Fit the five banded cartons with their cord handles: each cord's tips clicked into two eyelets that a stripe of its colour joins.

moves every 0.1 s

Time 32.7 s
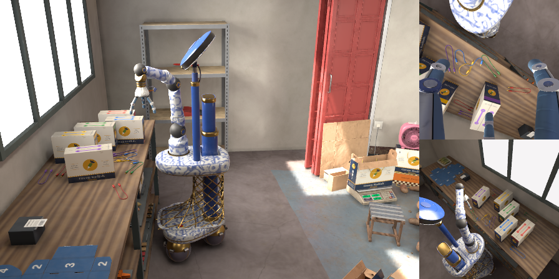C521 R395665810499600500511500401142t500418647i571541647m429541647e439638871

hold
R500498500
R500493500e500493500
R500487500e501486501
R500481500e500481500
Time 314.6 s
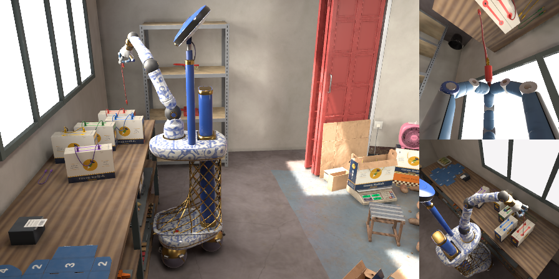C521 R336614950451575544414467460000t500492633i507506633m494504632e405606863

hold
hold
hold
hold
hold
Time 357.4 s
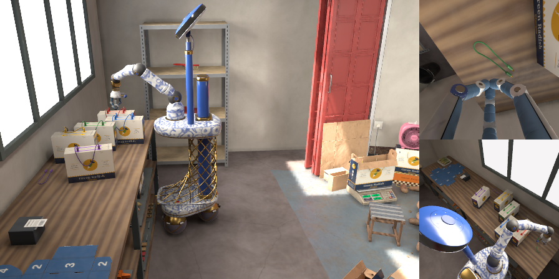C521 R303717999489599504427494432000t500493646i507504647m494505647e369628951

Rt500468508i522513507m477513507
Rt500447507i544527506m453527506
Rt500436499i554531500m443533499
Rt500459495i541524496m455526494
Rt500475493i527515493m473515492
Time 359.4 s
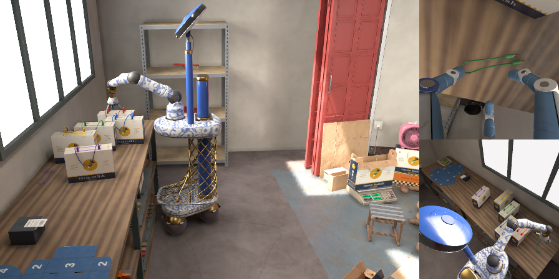C521 R299730998497600505402496519079t500445647i538522645m463522645e360642944

R495515495499532499500t500509500i490494490m511494488
R495515495500532499500t500509500i489494489m510494490
R495515494500532498500t500511494i490494492m509494493e492521494
R494514494500532499500t500512490i491495496m509494497e492522494
R495515495501531499500t500512488i492495499m508495499
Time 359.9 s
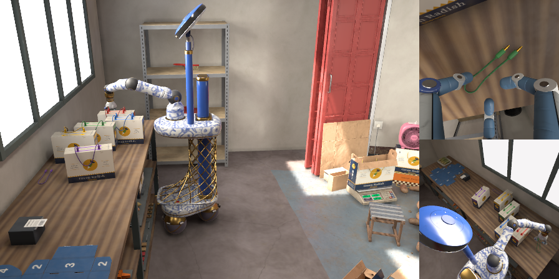C521 R296738995502600505431497572044t500462640i523514633m478513633e355653941

R496514495501531499500t500512491m505497500
R495513495501530499500t500510495i495497500m504498500
R496512496501525499500t500508498i495497500m504498500
R497510497501520500500t500505499i496498499
R498506498501514500500t500505500
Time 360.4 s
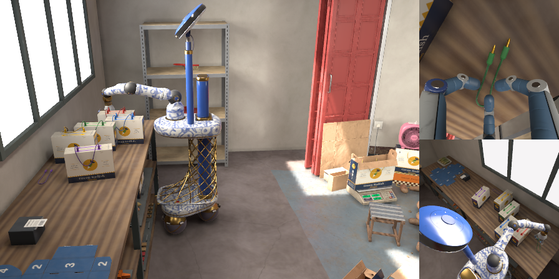C521 R294745992505600505472496596025t500476633i516509633m484509633e352661941

R499503499500508500500t500507500
R499501500500504500500t500505500
R500500500t500501499i498499499m502499499
Rt500502498i495497497m505497497e500504497
Rt500501500i500500501m499500500
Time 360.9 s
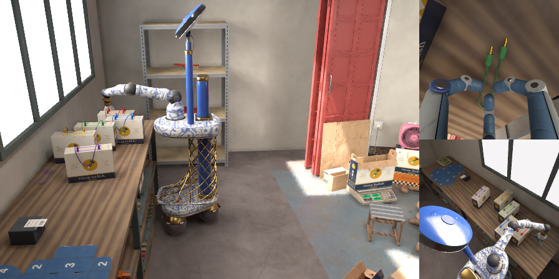C521 R294746992506600505477496597017t500481632i513508631m487508631e352663940

Ri502501501m499501501
R500501500
R500505499m499501501
R499510498500499500500
R499517496
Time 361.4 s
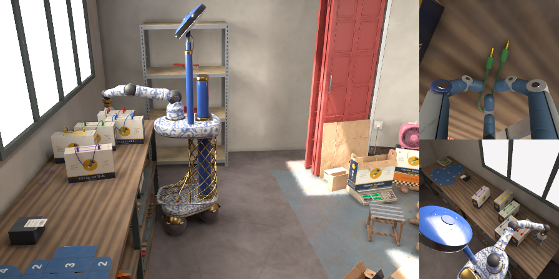C521 R293749992506600505476496597020t500482633i516509633m485509633e352664940

R499522495
R499520496500499501500
R500516498
R500510499
R500506500
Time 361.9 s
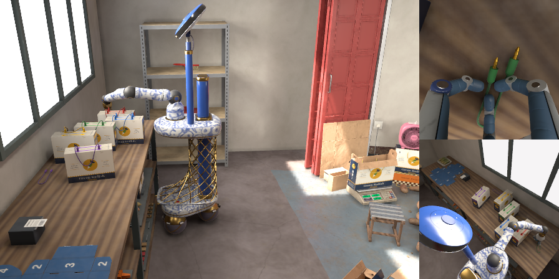C521 R293758990505600505475496597020t500482633i516509633m485509633e351669940

hold
hold
hold
hold
R499501499t500503500i498499500m502499500
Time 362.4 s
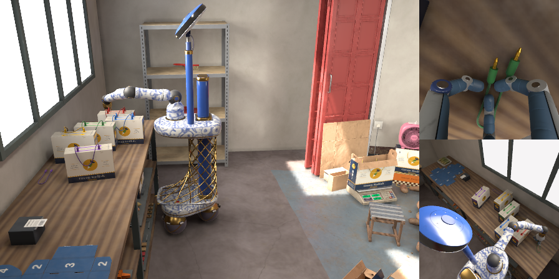C521 R293758990505600505475496597020t500482633i516509632m485509632e351669940

Rt500505500i496498500m504498500
R499501499t500505500
Rt500505500i496497500m504498501
Rt500504500i496497500m504498501
Rt500504500i496497500m504498501
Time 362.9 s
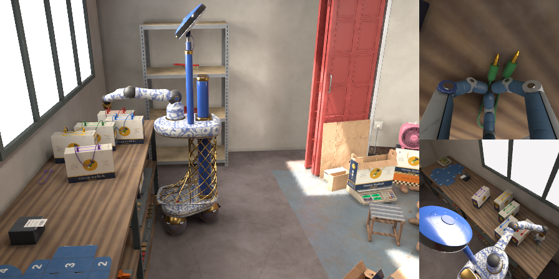C521 R293758990505600505475496597007t500489633i510506632m490506632e351669940

Rt500504500i496498500m504498500
Rt500505500i496498500m504498500
Rt500505500i496498500m504498500
Rt500505500i496497500
Rt500501499i495497499m499500500
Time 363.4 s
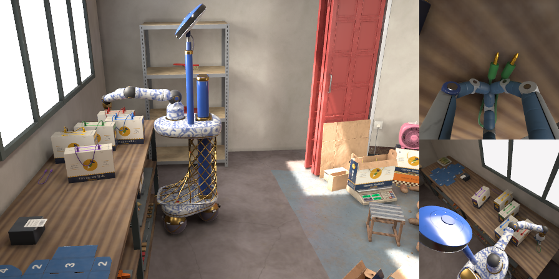C521 R293757990505600505475496597001t500493634i508505634m493505633e351669940

Rt500503498i497498498m502499499
R500499500t500505496i494496495m505497496
R501495499t500508495i492495493m508495495
R501492499i491494493m508495495
R500490500
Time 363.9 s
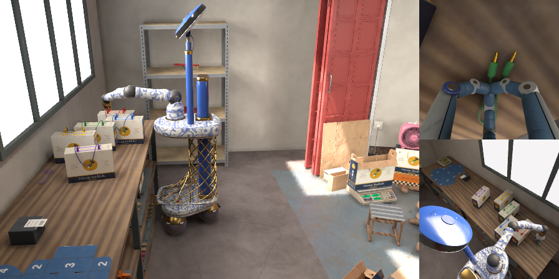C521 R293755990505600505475496597000t500493634i507505634m495504632e351667939

R500486501
R500481501t500508494
R500479500e503493497
R500480500
R500485500
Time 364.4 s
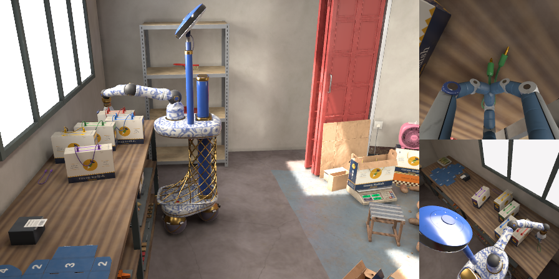C521 R293745990505600505475496597000t500493634i507505634m495504633e352663939

R501491500
R500496500
R500498500
hold
hold
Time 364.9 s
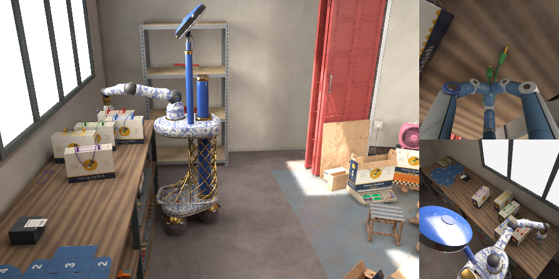C521 R293744990505600505475496597000t500493634i507505634m495504633e353662939

R496499496
R492498491
R488498487
R487499486
R493504492
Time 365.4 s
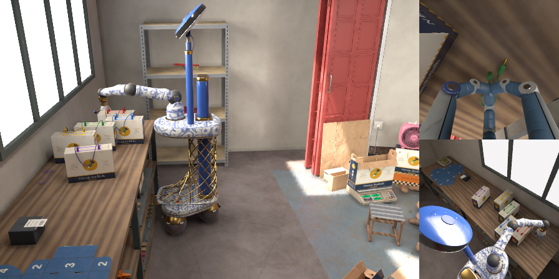C521 R288743984505600505475496597000t500493634i507505634m495504633e352663939

R502508501500500500500
R508510508
R510511510
R508513509
R506515508
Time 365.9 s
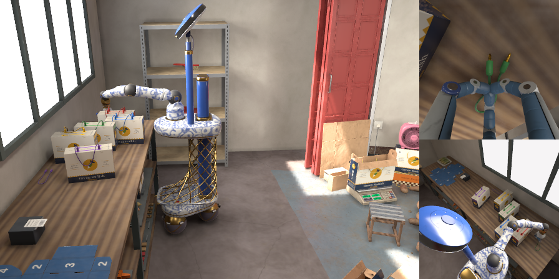C521 R291750988505600505475496597000t500493634i507505634m495504633e352665939

R505517506
R503517504
R502514502e498510499
R501509501
hold
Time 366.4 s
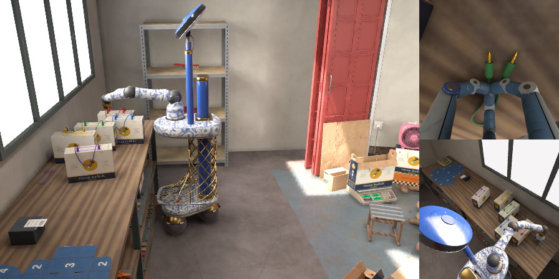C521 R293757990505600505475496597000t500493634i507505634m495504633e351669939

R500501501
hold
hold
hold
R501499500
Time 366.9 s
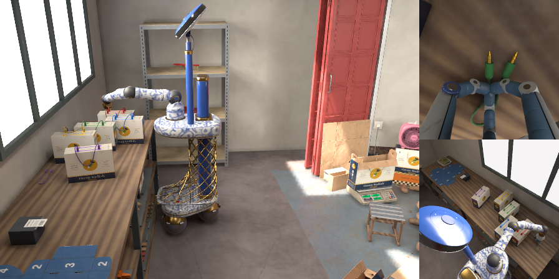C521 R293757990505600505475496597000t500493634i507505634m495504633e351669940

Rt500503496i495496495m502498496
Rt500495498i503501497m495502498
R500499500t500490499i508504499m490505500
R500498500t500489499i508504499m490505501
R500496500i507504501
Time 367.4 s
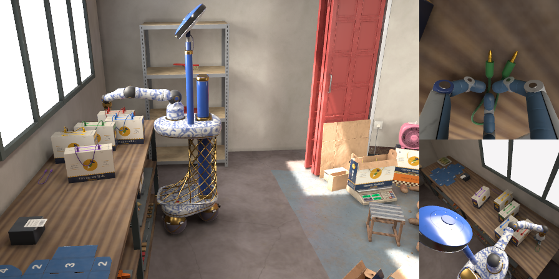C521 R293756990505600505475496597016t500483632i514508632m486508632e351668939

R500493500t500497500
R500488500i501501500
R500481500
R500477500
R501480500
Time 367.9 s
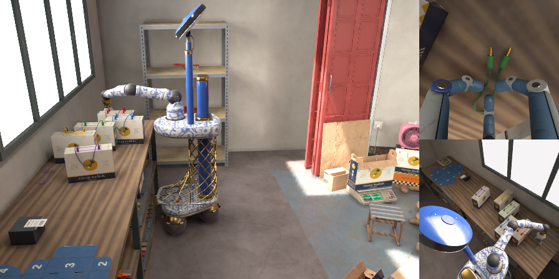C521 R293747990505600505475496597021t500482633i516509632m484509632e352664939

R501486500
R500493500
hold
hold
hold
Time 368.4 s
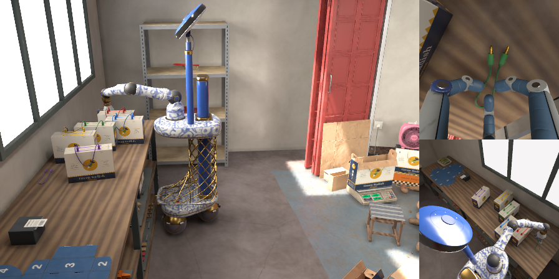C521 R293745990505600506475496597021t500482633i516509632m484509632e353662939

hold
R497504501501501499500
R494510503501503498500
R490518504502505497500
R488523505504506496500
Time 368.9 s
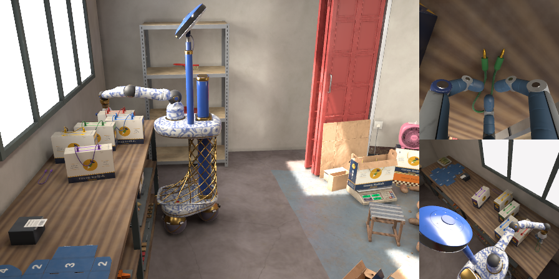C521 R290751991510599508481494598021t500482633i516509632m484509632e350667942

R491522504503504497500e492527511
R494518503502502498500
R497511501
R499507500
hold
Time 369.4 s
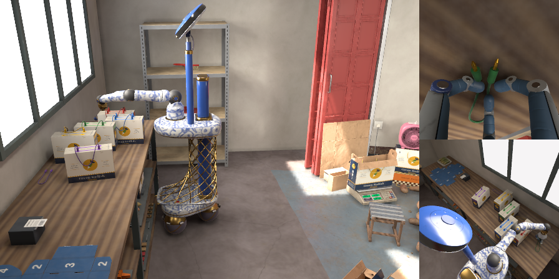C521 R288757992513599510483492598020t500483631i516509632m484509632e348676946

hold
R500502501500501500500t500499502
hold
hold
Rt500498502
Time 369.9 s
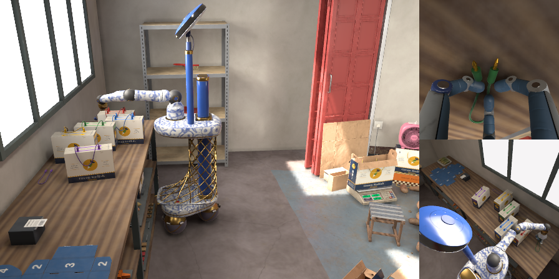C521 R288757992513599510484493598020t500483632i516509632m484509632e348676947

hold
Rt500499502i500499500m501500500
R499502500t500504501i496497500m504498500
R498502499
R498502499m504498500
